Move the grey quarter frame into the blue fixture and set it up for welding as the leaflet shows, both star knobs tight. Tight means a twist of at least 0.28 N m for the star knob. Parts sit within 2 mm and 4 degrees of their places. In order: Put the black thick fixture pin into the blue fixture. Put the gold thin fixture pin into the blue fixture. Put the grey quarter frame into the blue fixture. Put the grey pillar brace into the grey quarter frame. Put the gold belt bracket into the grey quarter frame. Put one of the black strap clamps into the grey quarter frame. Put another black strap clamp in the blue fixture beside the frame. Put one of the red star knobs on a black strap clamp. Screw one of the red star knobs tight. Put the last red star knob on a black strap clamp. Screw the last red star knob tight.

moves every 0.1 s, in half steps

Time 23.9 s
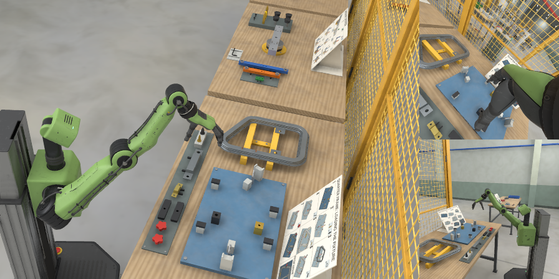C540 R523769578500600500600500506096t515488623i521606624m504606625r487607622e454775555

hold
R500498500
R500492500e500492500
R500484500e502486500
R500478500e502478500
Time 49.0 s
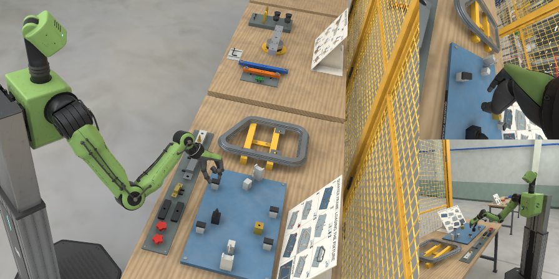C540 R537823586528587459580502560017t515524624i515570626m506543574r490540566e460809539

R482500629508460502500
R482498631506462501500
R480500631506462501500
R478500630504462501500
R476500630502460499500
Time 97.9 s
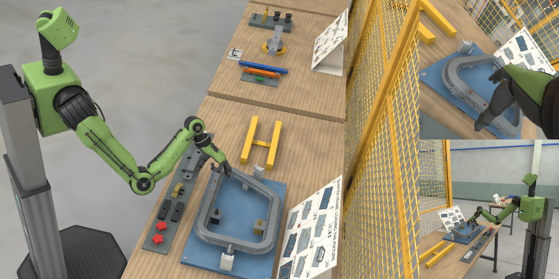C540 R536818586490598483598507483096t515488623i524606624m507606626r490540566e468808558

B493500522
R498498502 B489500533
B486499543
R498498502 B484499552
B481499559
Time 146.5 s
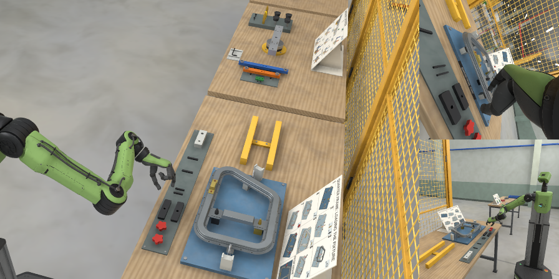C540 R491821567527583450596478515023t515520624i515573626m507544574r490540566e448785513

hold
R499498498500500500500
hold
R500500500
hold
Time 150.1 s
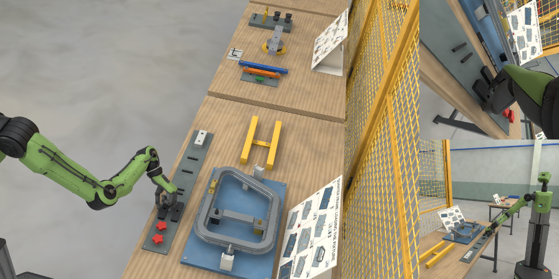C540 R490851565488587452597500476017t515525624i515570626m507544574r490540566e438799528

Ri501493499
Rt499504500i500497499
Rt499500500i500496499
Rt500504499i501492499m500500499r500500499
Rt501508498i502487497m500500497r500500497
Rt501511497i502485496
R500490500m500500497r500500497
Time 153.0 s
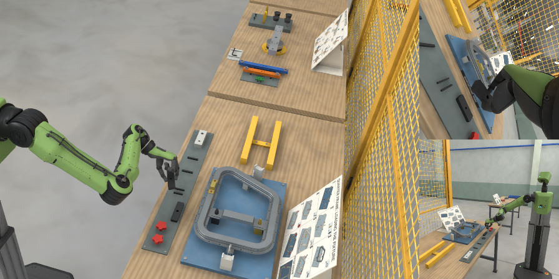C540 R496821579525583450597478512013t516527624i515565626m507545563r489543556e452785526

B560500488
B565499486
B568499486
B570499487
B571499487
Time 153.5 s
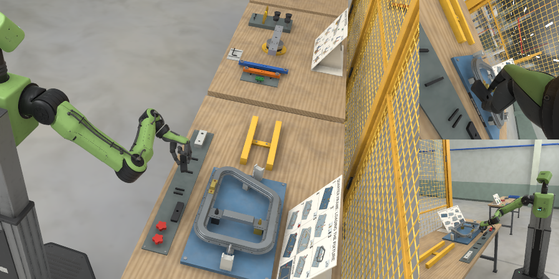C540 R507821605523583449597478508013t516527624i515565626m507545563r489543556e461785554

B570499486
B566499487
R499498499500500500500 B562499488
B557500489
B550500491
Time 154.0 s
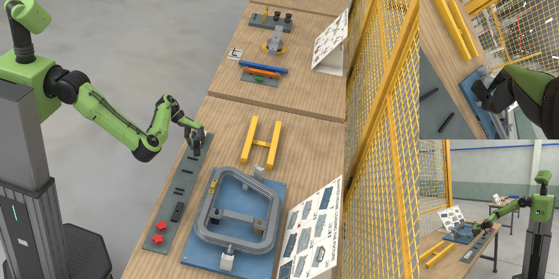C540 R520821630521583448597478503013t516527624i515565626m507545563r489543556e472785581

B542500491
B534500492
B524500495
B513500497
B506500497
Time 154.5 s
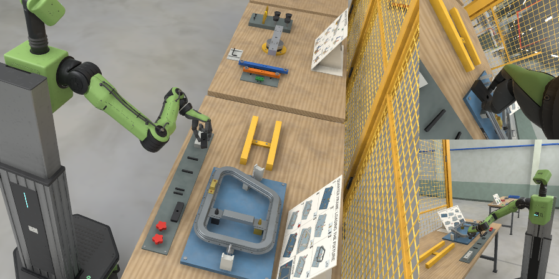C540 R527821641519583447598478501013t516527624i515565626m507545563r489543556e477785593

B508500492
B517500482
B529499471
R503502505 B539499461
B548498454
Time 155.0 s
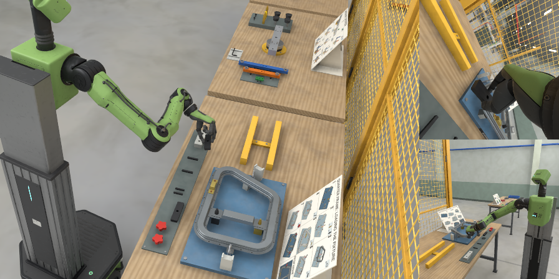C540 R532821638515583446597478494013t516527624i515565626m507545563r489543556e479785595

B555497446
B561497439
B566496437
B568496434
B569496432
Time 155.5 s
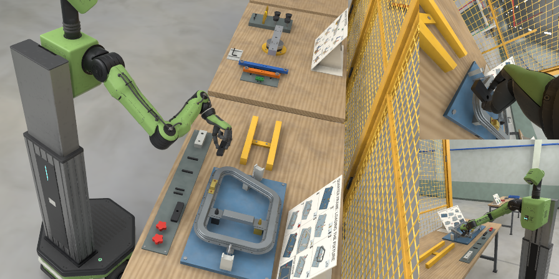C540 R548821629503583444593478472013t516527624i515565626m507545563r489543556e487785598

B568496434
B565496436
B560496441
Rt502513497r500501500 B554497448
R498498500500500500500 B547498456
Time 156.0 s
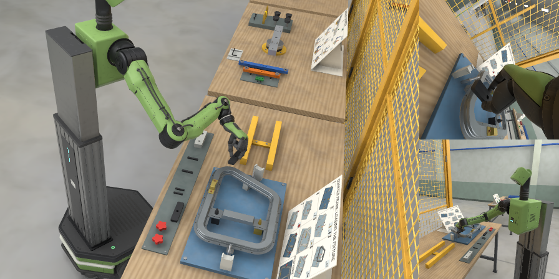C540 R562821616490583445585478452013t516527624i515565626m507545563r489543556e495785600

B538498464
B528499472
B517499484
R496496500
R496494502
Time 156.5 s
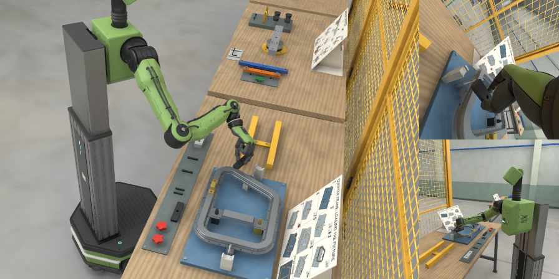C540 R567821611485583446580478444013t517527624i515565626m507545563r489544556e499785601

hold
Rt499512497i501489497
hold
hold
hold
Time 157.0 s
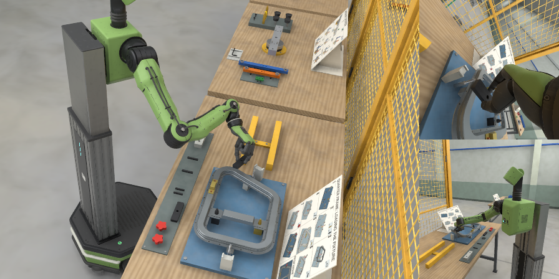C540 R567821611485583446580478445013t516527624i515565626m507545563r489544556e499785601

R502498500
R517498496502504504500
R537498492503506508500
R561500488509508515500
R574502487514510520500
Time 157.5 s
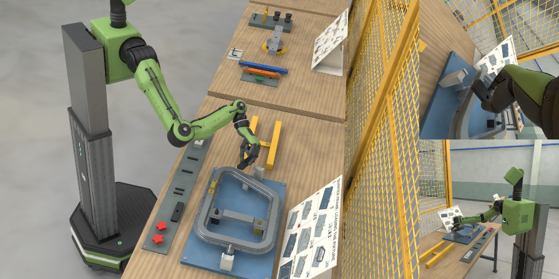C540 R572821609480583448579483442013t516527624i515565626m507545563r489544556e503787606

R557514492514506518500
R532522499509500509500t500513496
R510518501504498502500
hold
R500500500500500500500
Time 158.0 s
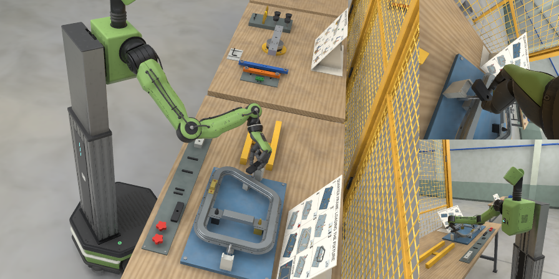C540 R582825608469585457578497438013t516528624i515565626m507545563r489544556e509789615

hold
Rt499512497i502488497
hold
hold
R500504504500496500500
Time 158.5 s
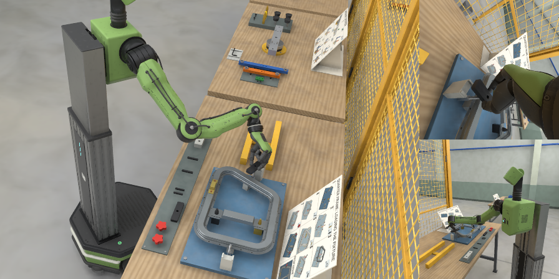C540 R582825608469585457578497438013t516528624i515565626m507545563r489544556e509789615

R500514504500494502500
R500518504
R500514502502498500500
R500506502
hold
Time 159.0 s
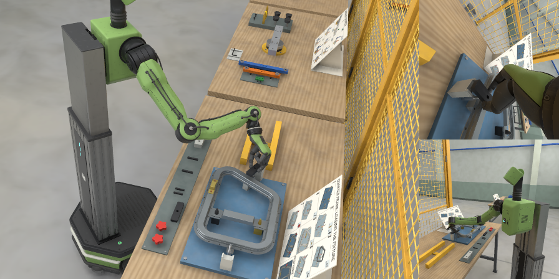C540 R582829609470585456580498440013t515528624i515565626m507545563r489544556e508791615

hold
hold
hold
hold
hold
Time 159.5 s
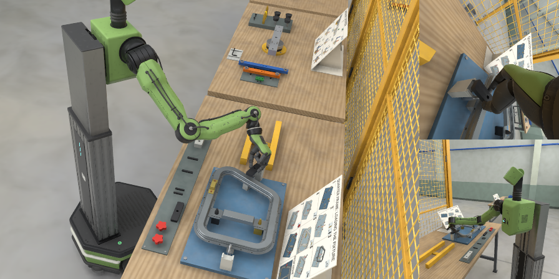C540 R582829609470585456580498440013t515528624i515566626m507545563r489544556e508791615

hold
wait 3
R500502502500502500500
R500508500502502500500
R500510500
R500506502
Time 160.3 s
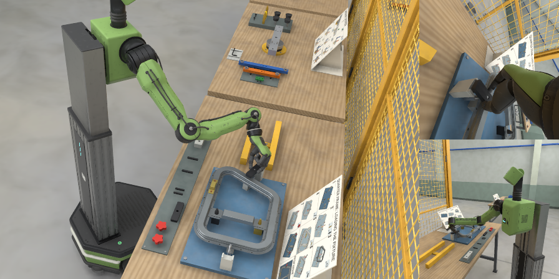C540 R582831608469585457580499440013t515528624i515566626m507545563r489544556e508791616

R500504502
R500502502500502500500
R500500500502504500500
R500498500502506500500
R500498500502506500500
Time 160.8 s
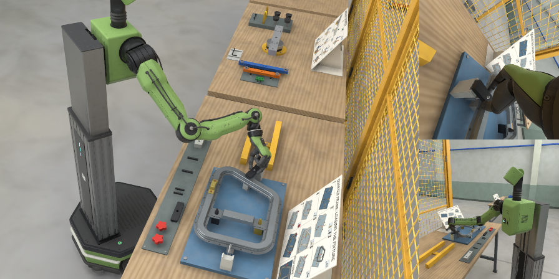C540 R582831608468585459578500437013t515528624i515566626m507545563r489544556e509791616

R500500500502506500500t502512497
R498502502500504496500
R498502502499500494500
R498504502499496494500
R498506502498494498500
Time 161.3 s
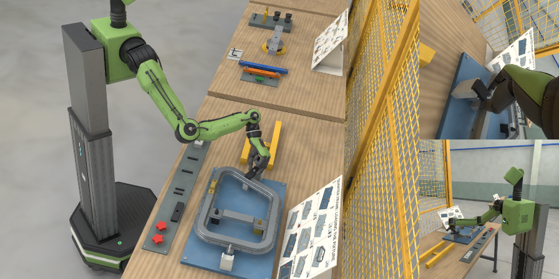C540 R582833608471587460577497437013t515528624i515566626m507545563r489544556e508792616

R500504502498494500500
hold
hold
R500502500
R500502500500500500500
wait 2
Rt501506499i501494499
Rt500499500i500499500
Rt500498500i500501500
Rt500497500i500503500
Rt500497500i500504500
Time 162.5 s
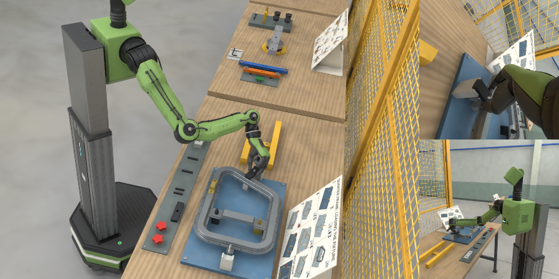C540 R582833609471586459579497438016t515525624i515568626m507545563r489544556e507792615

R498500500t500493500i500509499m500499503r500499502
Rm500499506r500499505
Ri500504499r500499505
Ri500501500m499500506r500499505
Rm499500505r501499504
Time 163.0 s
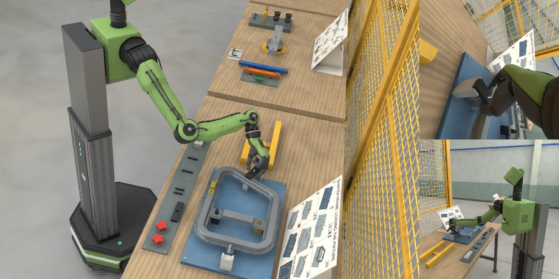C540 R582833608471586459579497438026t515519624i515576625m507544570r489542562e507792615

Rm500500504r501498504
hold
R500490500i500499500m500500501
R502476500498502500500r500500501
R502460504m500500501
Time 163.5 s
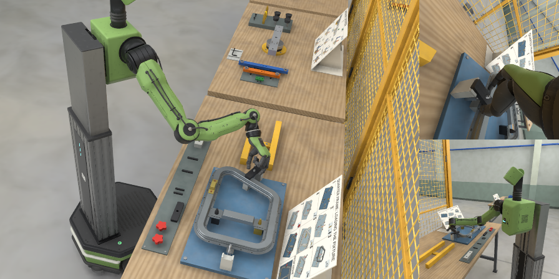C540 R582831608471586458578496438026t515518624i515575625m506544574r490540566e508791615

R501444510496498502500
R500450524494484501500
R497476546496464502500
R494496562496450502500
R489502571496446502500
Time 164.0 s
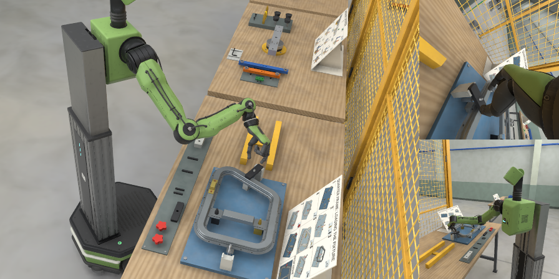C540 R582822617481584449590495457026t515518624i515575625m507544574r490540566e506791613

R484502575496446502500
R480500576496446502500
R479498570496452500500
R480498554498462500500
R486500535498476500500
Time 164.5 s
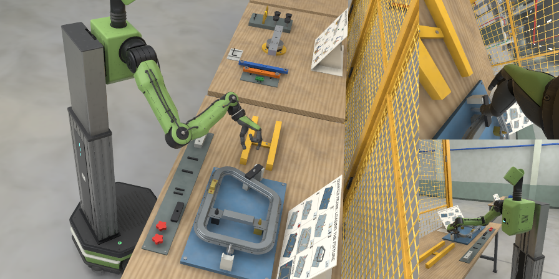C540 R578821634505582443600494501026t515518624i515575625m507544574r490540566e499794609

R494502518
hold
hold
R500500502500500500500
hold
hold
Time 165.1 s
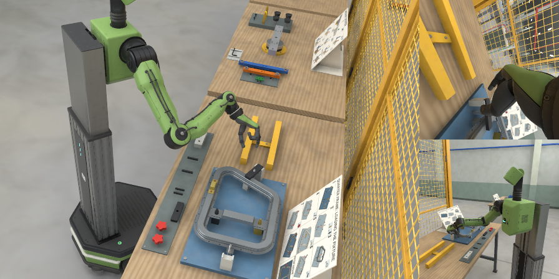C540 R577822636508582443600495506026t515518624i515575625m507544574r490540566e498795610

R500500500
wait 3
B499500500
B493500492
B481500476
R496498496 B467502453
R491496491 B455503432
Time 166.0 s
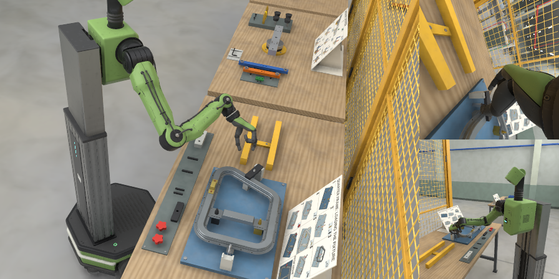C540 R570822627505581442600495502026t515518624i515575625m507544574r490540566e489794603

B446505422
R494498496 B442506418
B442506419
B445506427
R501498504 B453505437
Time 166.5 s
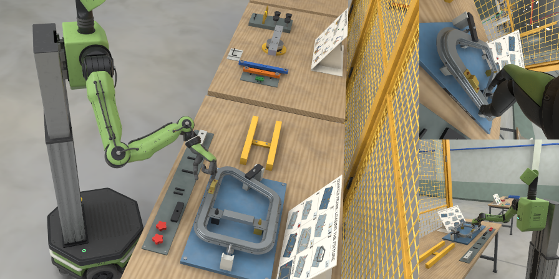C540 R522822576491582443597494476026t515518624i515575625m507544574r490540566e439794574

B464504452
R505500503 B477504472
hold
R510500505
hold
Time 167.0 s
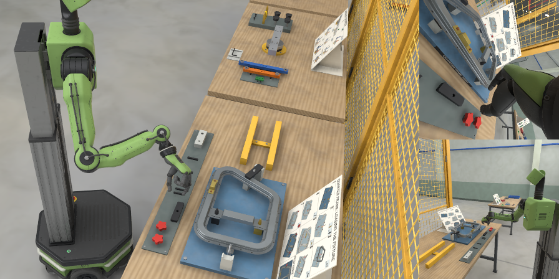C540 R503822562486582444594494467026t515518624i515575625m507544574r490540566e420794567

hold
hold
hold
hold
hold
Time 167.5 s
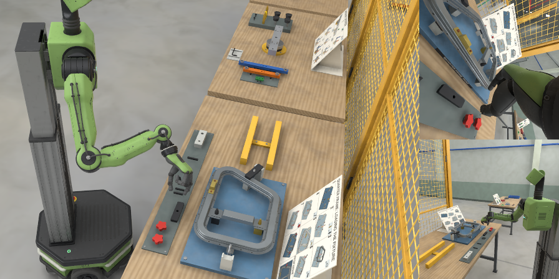C540 R503822562486582444594494467026t515518624i515575625m507544574r490540566e420794568

hold
hold
R501518502502496499500 B500500500
R504542505504492501500
R504568505507490502500
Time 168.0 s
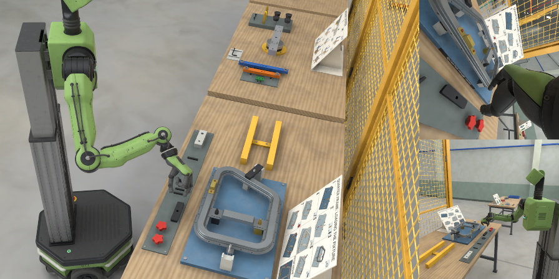C540 R503824562487582445595495469026t515518624i515575625m507544574r490540566e419796568

R502582501509490502500
R498576501509492502500
R496556501506496500500
R498530501504498499500
R499512502502498499500
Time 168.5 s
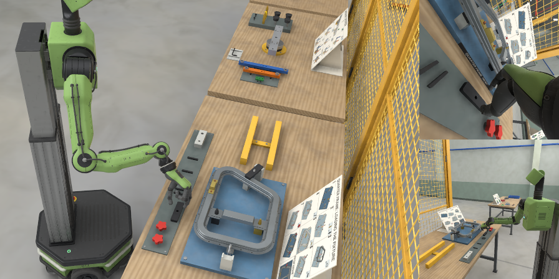C540 R504842563489586450597498475026t515518624i515575625m507544574r490540566e415800571

hold
hold
hold
R500500500
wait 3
R500518500502500501500
R502536499504500501500
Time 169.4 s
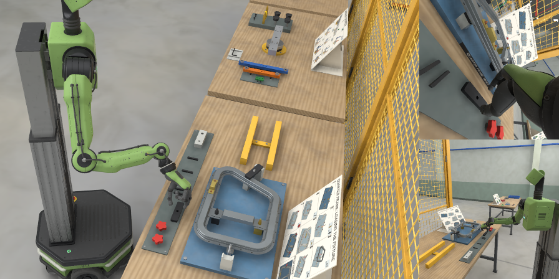C540 R504844563489586450597499476026t515518624i515575625m507544574r490540566e414800572

R502542499504498501500
R502536499504498501500
R500522500
R500508500
hold
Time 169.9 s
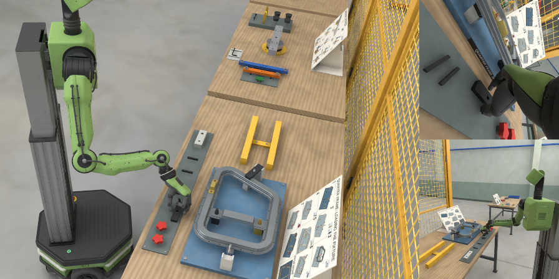C540 R504851563489588453597500477026t515518624i515575625m507544574r490540566e414802574

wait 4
R500500500500500500500t500500501
hold
R500502500
hold
hold
hold
Rt501506500i500495500
hold
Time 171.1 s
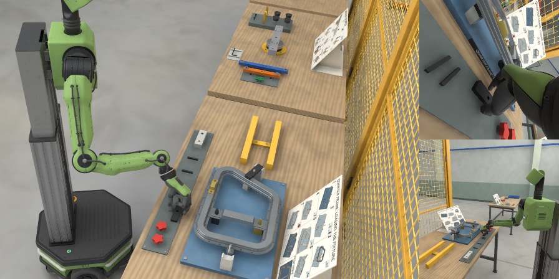C540 R504851563488588453597500477025t514519625i515574625m507544574r490540566e414803574

Rt501507500i500495500
Rt501507500i500495500
R499502498t502507499i500495500
Rt502507499i500495500
Rt502504500i500499500
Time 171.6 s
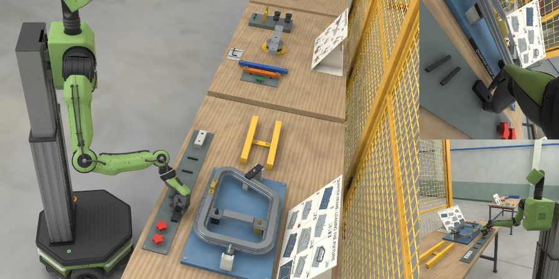C540 R504851563488588453597500477014t513527625i515568626m507544574r490540566e414803574

Rt502505499i501495499m500500499r500500499
Rt502509498i501490498m500500497r500500497
Rt503512496i502487496
R499490498500504500500m500500497r500500497
R499472498498508501500t502512497i502486496m500500497r500500497
R504444501496510499500t500511498m500500497r500500497
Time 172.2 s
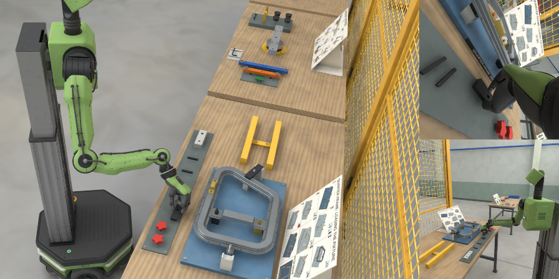C540 R504848562486587453596501473012t515528624i515566625m507544570r490540561e414802574

R507418502493510498500m500500497r500500497
R507404502489510499500
R502404501489508499500i501488497m500500497r500501497
R499414502491508498500
R494432502493506498500t500513496m500500497
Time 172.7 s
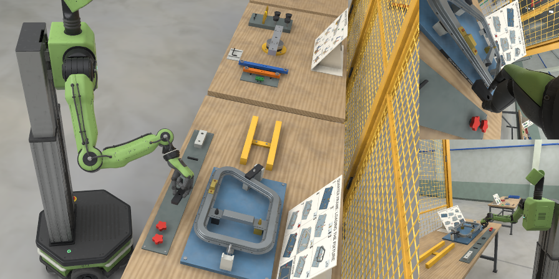C540 R504825563484583447594496466012t515528625i515566625m507544565r490541557e421797570

R494456502496504499500m500500497r500501499
R496478501
R500492500i502488497m500501499r499501499
R500496500
hold
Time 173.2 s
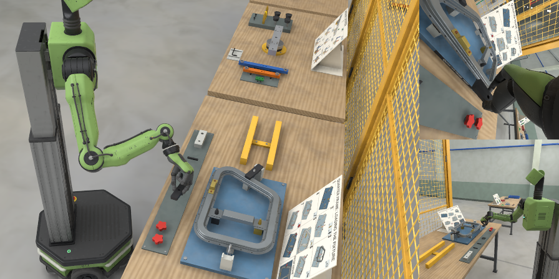C540 R504821563484583446593495464012t514528624i515566625m507545563r489542556e422795569

R498498501500500500500
hold
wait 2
B502500496
B508500486
B516500470
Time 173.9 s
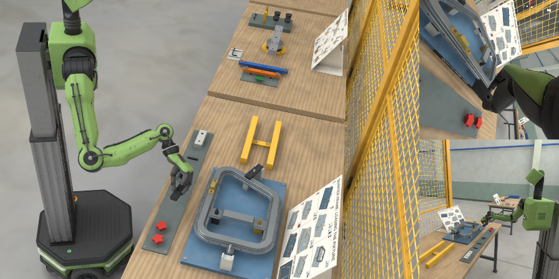C540 R503821561483583446593495463012t514528624i515566625m507545563r489542556e422795568

R502500499 B524499453
B531498439
R499500498 B536498431
R499500498500502500500 B539497427
R500498500 B540497424
